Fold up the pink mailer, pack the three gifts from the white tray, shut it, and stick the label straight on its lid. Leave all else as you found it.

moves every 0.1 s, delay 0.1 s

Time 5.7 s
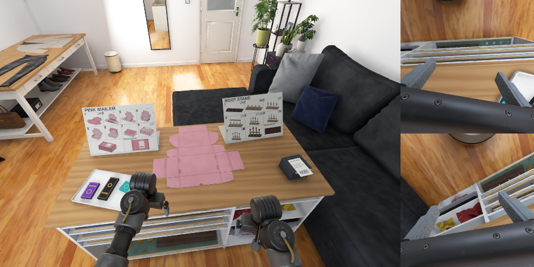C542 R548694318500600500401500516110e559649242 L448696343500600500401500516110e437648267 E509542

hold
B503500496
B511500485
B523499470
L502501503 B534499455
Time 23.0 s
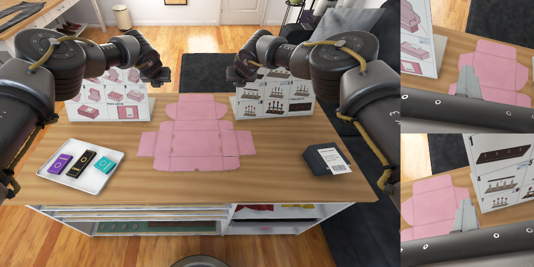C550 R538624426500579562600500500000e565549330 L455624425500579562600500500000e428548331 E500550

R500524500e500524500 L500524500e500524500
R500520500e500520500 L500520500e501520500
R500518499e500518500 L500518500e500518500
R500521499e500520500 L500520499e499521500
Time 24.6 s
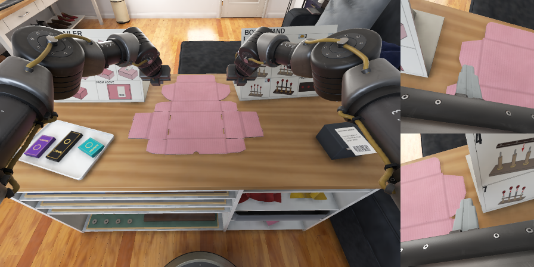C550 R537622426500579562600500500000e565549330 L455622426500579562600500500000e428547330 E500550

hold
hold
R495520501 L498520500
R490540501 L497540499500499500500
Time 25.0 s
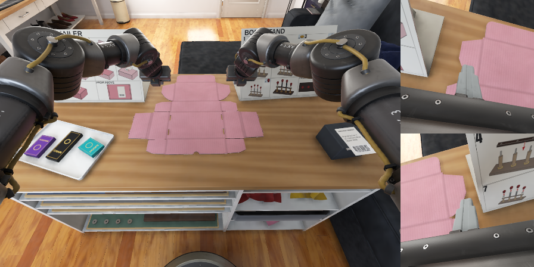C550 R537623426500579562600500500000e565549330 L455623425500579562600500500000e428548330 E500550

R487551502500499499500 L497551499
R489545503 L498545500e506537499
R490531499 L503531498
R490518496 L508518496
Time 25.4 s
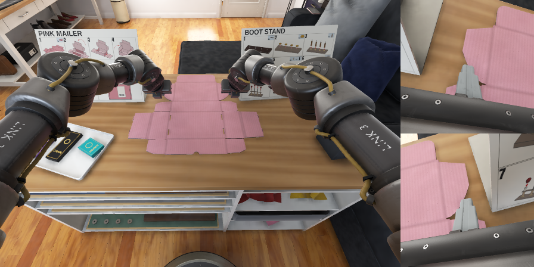C550 R533642426500579561600499501000e554566329 L454642425499579561600500501000e431563330 E500550

R486507494 L514506495
R484503493 L516502494
R486502495 L513502495500500500500
hold
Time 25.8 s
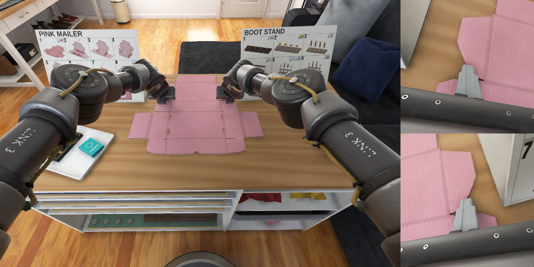C550 R528644425500578562600499501000e551567329 L459644424499579562600500501000e433564330 E500550

hold
R498502499
hold
hold
R499502493 L502502493
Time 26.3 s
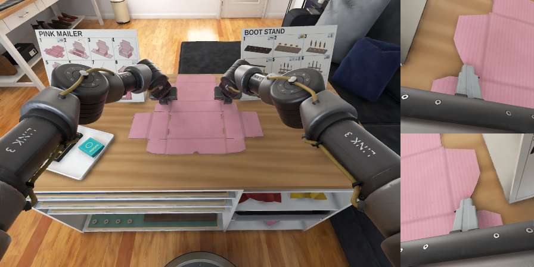C550 R527644424500578562600499501000e551567329 L459644423499578562600500502000e434564330 E500550

R500503485 L503502485
R503503474498500501500 L504502475498500500500
R504503466 L504502467497500500500
R505503463497500500500 L504502465496501499500
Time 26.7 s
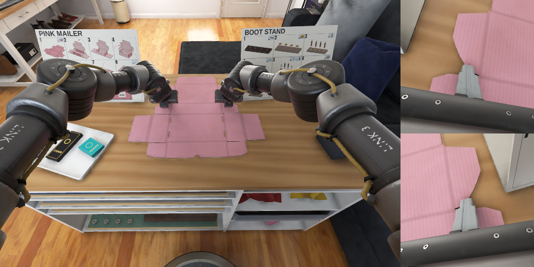C550 R527644417500578562600500501000e559563330 L461644416499579562600500502000e429562330 E500550

R505503463496500500500 L503502465
R505503462495501500500e522488499 L503502465497501500500
R505503462495501499500e518488500 L504502465496500500500
R505503462495500499500e517490500 L504502464496500500500
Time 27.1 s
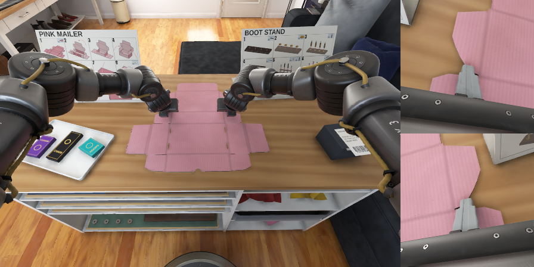C550 R529645401500580560600500500000e573557330 L463645401500581559600500501000e418557329 E500550

R506503463496500500500e517492498 L504502465496501500500
R505503462496500500500e517494499 L504502464496501500500
R505503463495501499500e513496498 L504502466e496494500
R504503469495501499500e508498499 L503502471497500501500e499495501
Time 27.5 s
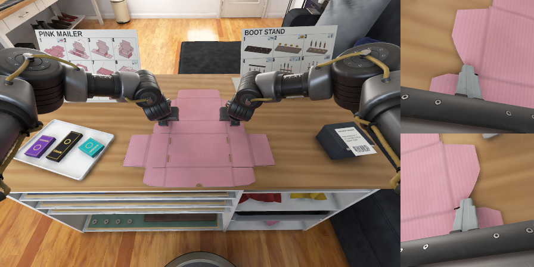C550 R530644389500582558600500500000e578553329 L464644389500583556600500500000e415555329 E500550

R504503476495500500500e507497498 L502502478496500501500
R503503487 L501502488497500500500
R502503494
hold
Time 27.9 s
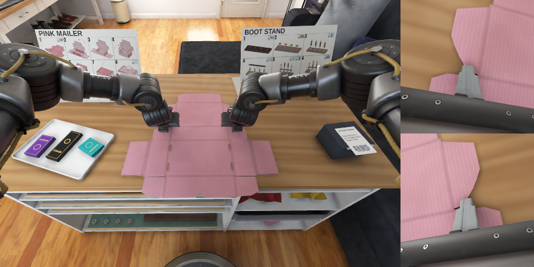C550 R531644382500584554600500499000e581552329 L465644382500584554600500500000e414554329 E500550

hold
B497500501
B489500504
B483500506
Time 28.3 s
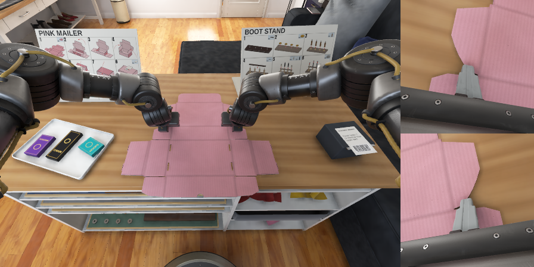C550 R531644382500584555600500499000e581552329 L465644382500584554600500500000e414553329 E500550

L498502494 B486500505
hold
hold
hold
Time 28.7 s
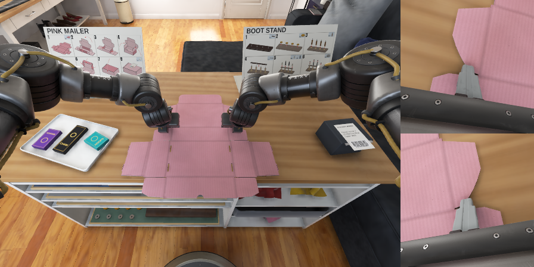C550 R531644381501585553600500500000e581552329 L465644381500584554600500500000e414554330 E500550

hold
hold
hold
R505483496503500500500 L495495503492500499500
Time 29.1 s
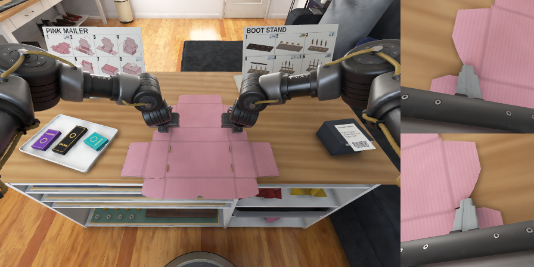C550 R531644381500585553600500500000e581552329 L465644382500585553600500500000e414554330 E500550

R510465489506500501510 L490489503485501498500
R510457476508500506506 L491488500480502495500
R508464465509500512510 L496493493477503493500
R505476460506500521500 L500497490475504491500
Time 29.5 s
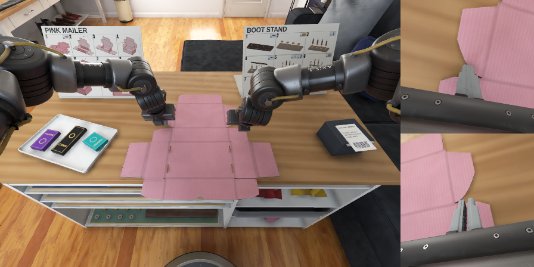C550 R534632373496580560600505500002e589545327 L462641381505594534600495498000e412550328 E500550

R503486461502500530511e576518466 L502500490474504490500
R502493462500500535500e584536453 L503501490474504489500
R501494464500500537506 L502500489474504489500
R500494466500500535500 L502502488476504490500
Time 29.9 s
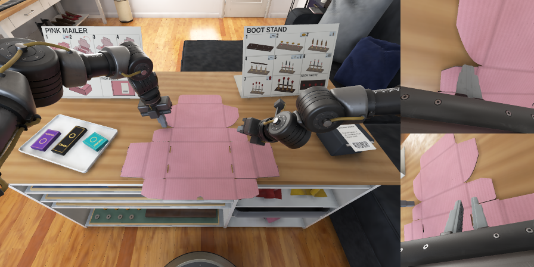C550 R535626355460567562586551500022e624557308 L462641376522597492598478497000e419552330 E500550

R501494468500499534507 L502505488478503491500
R500495468500499535500 L503508492486502494500
R501496467500499536508 L503510495494501497500
R501497461500500536500e518537453 L501509496
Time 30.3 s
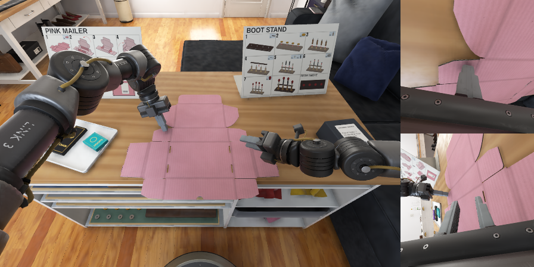C550 R534625343436546561557582499036e638571289 L463644373529591472595469500000e434558330 E500550

R501500456501500535505e511536459 L500506497
R502506452501500531500e505536464
R503511451501500525504e500535468
R501516451501500517500e497531473
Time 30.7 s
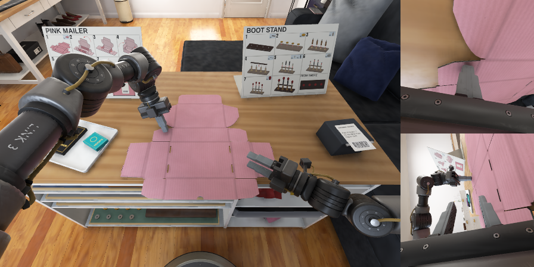C550 R535625325422513561516599499047e643586273 L463644373530591471595469500000e436559331 E500550

R499520451501501510500e497527476
R499522452500501505500e495524478
R498524454500500504503
R490531466
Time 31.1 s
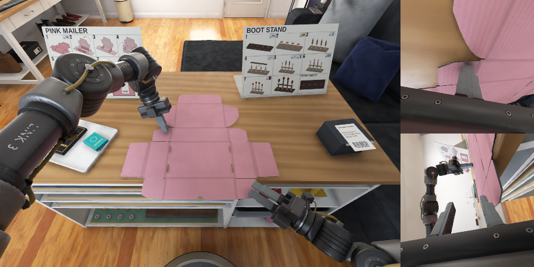C550 R535633305421502562502600499050e642597262 L463644373530591471595469500000e436559331 E500550

R482537482
R484528494500500501500
R492513498
hold
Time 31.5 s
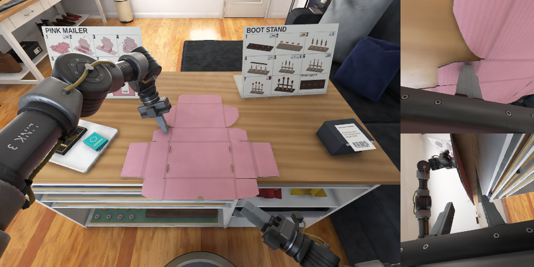C550 R530645298421500561500600500049e635609259 L463644373530591471595469500000e436559331 E500550

hold
hold
hold
R489500510500500500492
R478500519500499500482
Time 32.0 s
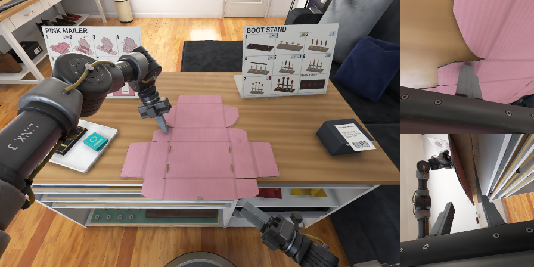C550 R528646299421500562500600500049e634610260 L463644373530591471595469500000e436559331 E500550

R472500523e481512522
R474500521500499499478
R476500519
R480501515
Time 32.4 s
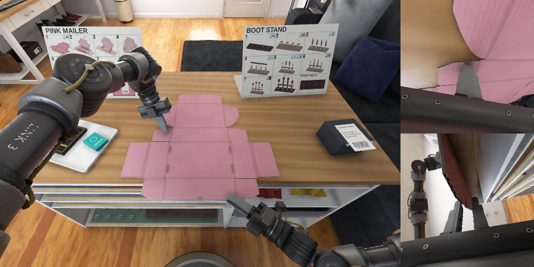C550 R519646307420500560500600500015e628614266 L463644373530591471595469500000e436559331 E500550

R488500509
hold
R500500501
R500501500500500500485
hold
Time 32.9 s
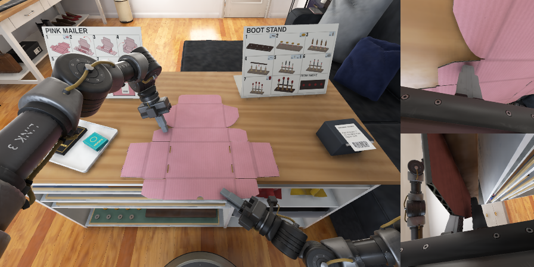C550 R515645310420500560500600500015e624616270 L463644373530591471595469500000e436559331 E500550

hold
hold
R500500501499500500500
hold
